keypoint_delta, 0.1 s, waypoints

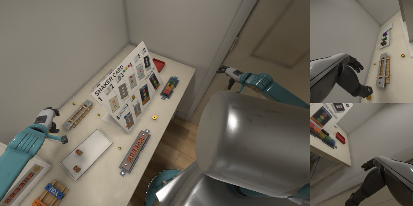R 431 597 560, 5 92 38, -46 -32 83, 96, tips 15 -12 123, 21 106 124, 4 106 125. L -414 588 265, -20 95 23, 26 28 -93, 57, tips 15 -11 124, 21 -83 125, 4 -83 125. Base. Camera 1528, 4 84 54, 100 -4 0

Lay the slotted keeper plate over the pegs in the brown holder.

R502501499497501501497498501t500500500i500500500m500500500 L461540553540501490481513462t500500500i500500500m500500500 B500500500
